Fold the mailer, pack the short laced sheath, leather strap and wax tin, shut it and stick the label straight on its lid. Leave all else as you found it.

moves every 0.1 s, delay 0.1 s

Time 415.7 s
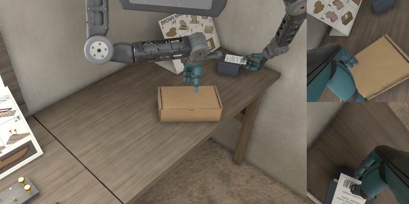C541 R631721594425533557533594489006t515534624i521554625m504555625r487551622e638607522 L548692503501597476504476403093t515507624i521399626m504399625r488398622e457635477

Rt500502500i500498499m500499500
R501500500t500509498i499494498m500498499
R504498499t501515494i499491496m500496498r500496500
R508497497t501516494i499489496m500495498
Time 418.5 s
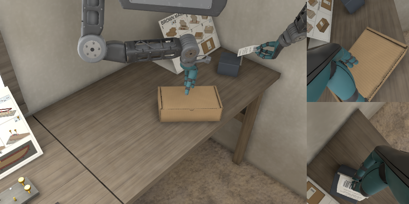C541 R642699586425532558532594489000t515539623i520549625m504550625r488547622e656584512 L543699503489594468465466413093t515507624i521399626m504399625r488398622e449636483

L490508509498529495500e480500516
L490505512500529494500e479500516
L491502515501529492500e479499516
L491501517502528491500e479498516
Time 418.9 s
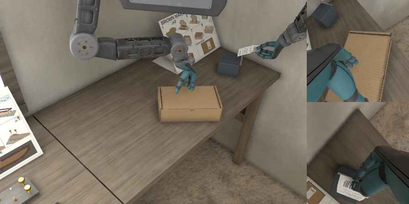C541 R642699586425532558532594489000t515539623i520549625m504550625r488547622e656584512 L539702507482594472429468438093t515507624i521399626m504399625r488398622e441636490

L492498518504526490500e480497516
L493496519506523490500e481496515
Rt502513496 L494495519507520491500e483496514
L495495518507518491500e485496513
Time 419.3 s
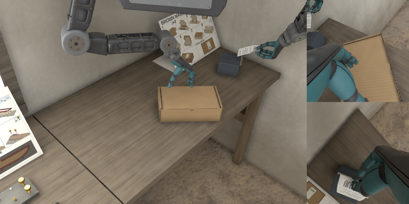C541 R642699586425532558532594489000t515539623i520549625m504550625r488547622e656584512 L536702515487598484407482469093t515507624i521399626m504399625r488398622e432635497

L497494516507515492500e487496511
L497493515506512493500e490496509
L498495512505509495500e492497507
L499496508504506496500e495498505
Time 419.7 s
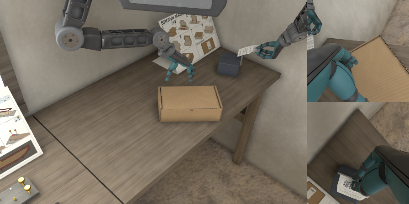C541 R642699586425532558532594489000t515539624i520549625m504550625r488547622e656584512 L534699523497600496401496491093t515507624i521399626m504399625r488398622e426633502

L499498504
hold
L500500501
hold
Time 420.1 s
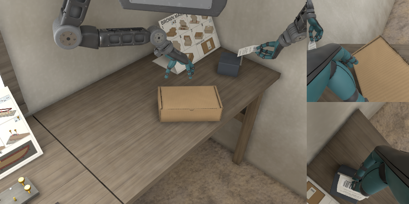C541 R642699586425532558532594489000t515539624i520549625m504550625r488547622e656584512 L534698525500600500400500496093t515507624i521399626m504399625r488398622e425633503

hold
R486496483499506499500 Lt500492500i500504499m500508500r500507500
R470492466498512499500 L501500499t500487500i500509499m500513500r500512500
R464491458498515499500 L501500498t500488500i500510499m500513500r500511500
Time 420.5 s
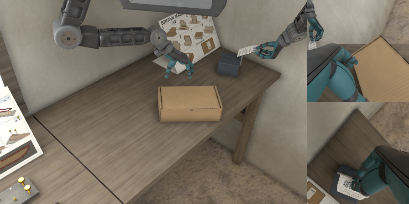C541 R639698584427533560533594488000t515539624i520549625m504550625r488547622e657583510 L534698526500600500400500496089t515505624i521401626m504401625r488400622e425633503

R463491460499515499500i500490496m501494497 Lt500488500i500512500m500512500r500511500
R463493460498514499500 Lt500487500i500514500m500512500r500512500
R464495458498514499500 Lt500489500i500513500m500510500r500512500
R465496459498515499500 Lt500497500i500505500m500505500r500505500
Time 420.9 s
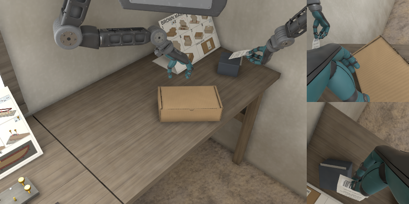C541 R624695566443537574531593478000t516539624i522549625m505549625r488547622e662577494 L534698525500600500400500496056t515488624i521416625m504418625r488416622e425633503

R465496459498515499500 Lt500498500i500504500m500503500r500504500
R464495461499514499500 Lt500498500m500501500
R465496460499514499500 Lt501483497i500510499m500505499
R464497460499515499500 Lt501493499i500504500m500502500
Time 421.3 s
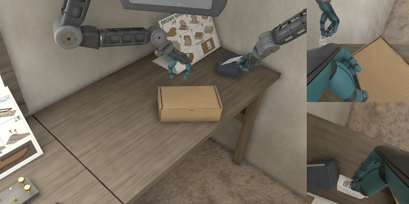C541 R609693549461540583526591469000t516539624i522549625m505549625r488547622e661580483 L534698526500600500400500496044t515483624i521424625m505424625r488424622e425633503

R463497462499515499500 Lt500503500i500498500m499499500
R461499468499514499500
R460502473499513499500
R459503476498512498500
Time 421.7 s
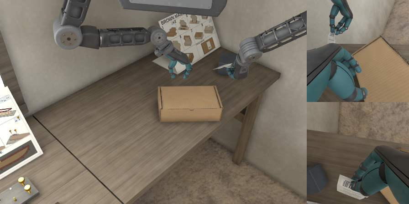C541 R594692533481541589520590462000t516539624i522549625m505549625r488547622e658589483 L534698525500600500400500496039t515480624i521426625m504425625r488424622e425633503

R458502476498512498500
R459502476499513499500
R459502477499513499500
R459502477498513499500
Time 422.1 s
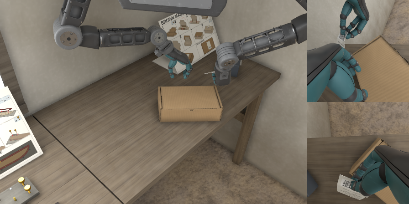C541 R577693522499544590514589457000t516539624i522549625m505549625r488547622e648608485 L534698525500600500400500496042t515481624i521425625m504425625r488424622e425633503

R459502477498512499500
R460503480499511499500
R462503484499511499500
R464503487499510499500
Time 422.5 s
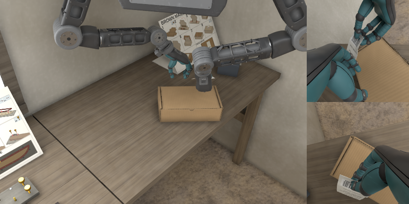C541 R560694513516545588507588453000t516539624i522549625m505549625r488547622e631625483 L534698525500600500400500496042t515481624i521425625m504425625r488424622e425633503

R467503488499509499500
R479502492499506499500
hold
hold
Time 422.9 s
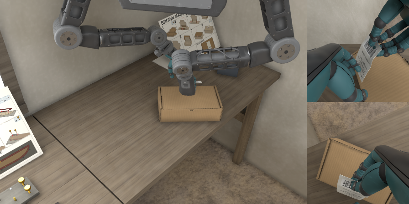C541 R547695508528546584502587451000t516539624i522549625m505549625r488547622e616634480 L534698525500600500400500496042t515481624i521425625m504425625r488424622e425633503

hold
hold
Rm500494496
R500504501 L506502500500501500500
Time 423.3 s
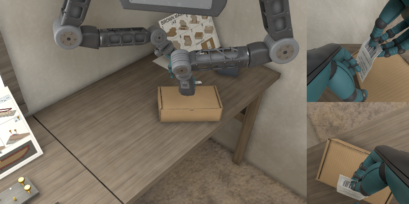C541 R547695508528546584502587451000t516539624i522549625m505549625r488547622e616634480 L534698525500600500400500496042t515481624i521425625m504425625r488424622e425633503

R499512502 L516506499
R499517503500501500500 L524509499
R499518503 L525510498
R498518502500501501500e495502505 L521510498
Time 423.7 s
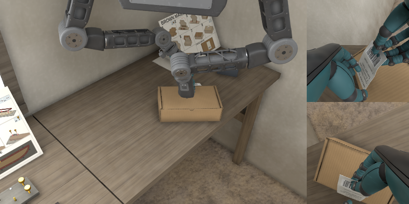C541 R547699509529546584502587451000t516539624i522549625m505549624r488547622e615634481 L540700525500600500400500497042t515481624i521425625m504425625r488424622e431635503

R499516501 L514511497
R500514499 L507513497
R500512496 L502514496
R500511493 L501514496
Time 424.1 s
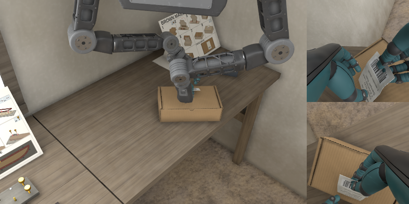C541 R546707509529546584501587451000t516539624i522549625m505549624r488547622e612635482 L547705524500600500400500497042t515481624i521425625m504425625r488424622e438638503

R500512491 L500514496
R500509493 L500510497
R500504497 L499505499
L500501500
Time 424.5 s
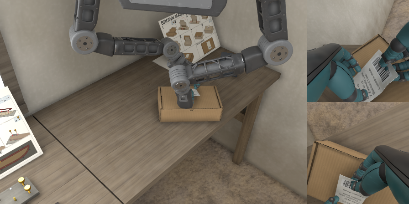C541 R546711506529546584501587451000t516539624i522549625m505549624r488547622e611636481 L547711522500600500400500497042t515481624i521425625m504425625r488424622e439638503

hold
hold
L500505500
L500510500
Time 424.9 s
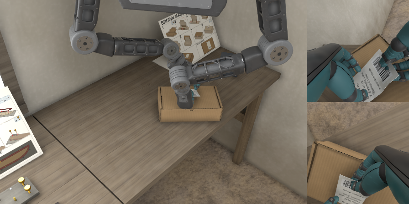C541 R546711506529546584501587451000t516539624i522549625m505549624r488547622e611636481 L547711522500600500400500497042t515481624i521425625m504425625r488424622e439638503

L500511500
Rt502513495 L500510500
L500510500
Rt502510496i498493497m499495497 L500510500
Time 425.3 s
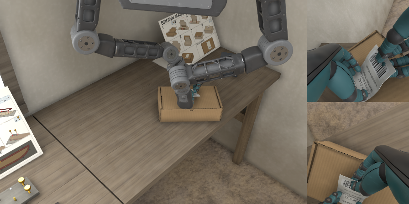C541 R546711506529546584501587451000t516538624i522549625m505549624r488547622e611636481 L547716522500600500400500497042t515481624i521425625m504425625r488424622e440638503

Rt500504499i499498499m500499499 L500507501
Rt500499500i500501500m500501500r500501500 L499504501
Rt500497500i501503500m501503500r500504500 Lt500499501
Rt500495500i501505500m501505500r500506500 Lt500492499i500503500m500501500
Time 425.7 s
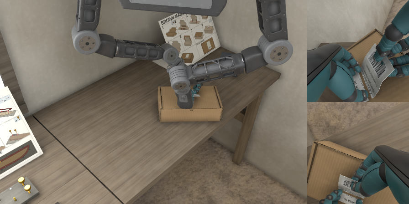C541 R546711506529546584501587451000t516537624i521550625m505551624r488547622e611636481 L547717522500600500400500497042t515482624i521426625m504425624r488424622e441639504

Rt500493500i501515501m500510500r500513500 Lt501486498i500506499m501503500
Rt500497501i500513500m499510501r500511500 Lt501484497i500508499
Ri500511499m499509500 Lt500492499i500505500m500502500
Rt499501500i499506499m499505500r500503500 Lt500501501i500500501
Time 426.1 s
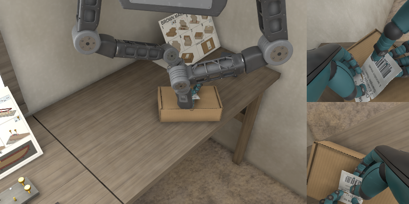C541 R546711506529546584501587451016t516532625i522563625m505562625r488560622e611636481 L548718523501600500400501497025t516469622i521432624m504427624r488424622e441639504

Ri498503499m499502500 Lt499506502i500497501m500499501
Rt500493499i498508499m499508500r500508500 Lt499507502i500496501
R499499499t500490500i499508500m499510500r500510500 Lt499507501i500495501
R499497500i501503501m499509499 Lt499507501m500498501
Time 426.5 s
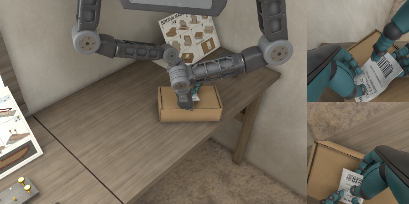C541 R547711506529546584501587451026t515529624i520571624m504569625r487566622e611636481 L548717523501600500400501497027t516471623i521431625m504428625r488424622e441639504

R499497500i501499501m500508500 Lt499507501
R499498500m500505500 Lt500506501
R500497500i500498500 Li500496500
R500497501m500501501
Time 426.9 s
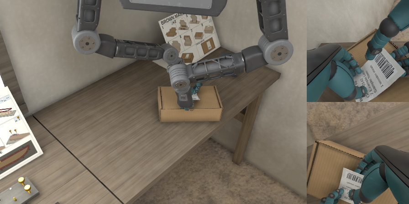C541 R546710506529546584501587451036t515523624i521572625m503576625r487571622e611636481 L548717523501600500400501497031t515475624i521430625m504427625r488424622e441639504

R500497501m500496500 Lt500505500
R499497501m501495500
R500497501m501495500 Lt500505501
R499497500
